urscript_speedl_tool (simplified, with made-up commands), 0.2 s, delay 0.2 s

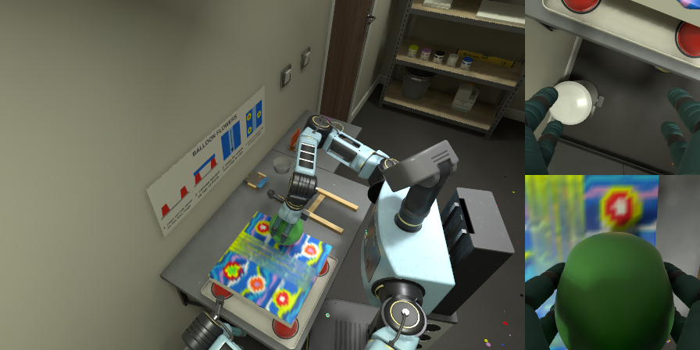R 69 889 638, -16 98 9, 51 1 86, 76, tips 19 -45 131, 19 48 131, -19 49 130, -19 -49 130. L -119 944 314, 5 96 29, 98 0 -19, 100, tips 19 58 131, 19 -58 131, -19 -58 131, -19 58 131. Base. Camera 1095, 0 71 70, 100 1 0

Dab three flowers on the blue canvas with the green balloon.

right: speedl(in_tool([-0.010, -0.002, 0.056, 0.00, 0.00, 0.00]), a=5)
right: rq_move(113)
right: set_thumb([0.000, 0.000, 0.000])
right: set_index([0.000, 0.000, 0.000])
right: set_middle([0.000, 0.005, 0.004])
right: set_ring([0.000, -0.006, 0.004])
left: speedl(in_tool([0.000, 0.000, 0.000, 0.00, 0.00, 0.00]), a=5)
left: rq_move(27)
left: set_thumb([0.000, 0.000, 0.000])
left: set_index([0.000, 0.000, 0.000])
left: set_middle([0.000, 0.000, 0.000])
left: set_ring([0.000, 0.000, 0.000])
set_base([0.000, 0.000, 0.00])
